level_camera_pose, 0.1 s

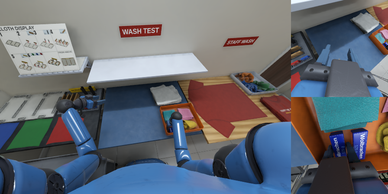R 226 868 323, 0 100 0, 99 0 14, 44. L -333 576 427, 42 62 66, 85 0 -53, 58. Base. Head -6 52. Camera 1671, 0 79 62, 100 0 0
R556717331500600500599500514044 L417644357542562566585500447058 B500500500 E500500

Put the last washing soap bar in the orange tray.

R556717331500600500599500514051
